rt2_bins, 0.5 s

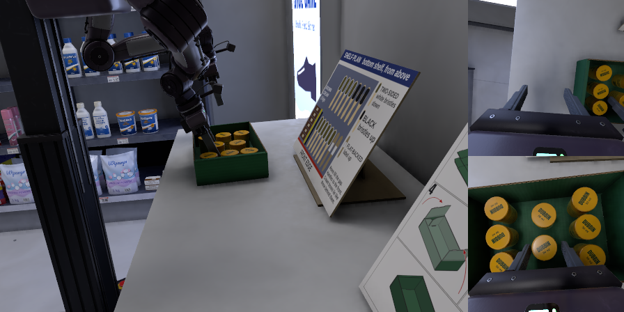R 312 -4 39, 37 2 -93, 6 -100 0, 62. L 335 247 123, 21 1 -98, 5 -100 0, 74. Base. Camera 353 -1036 389, 1 94 -34, 100 -4 -8

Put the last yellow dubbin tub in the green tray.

0 131 95 183 128 128 129 19 128 128 128 128 128 128 84 128 128 128
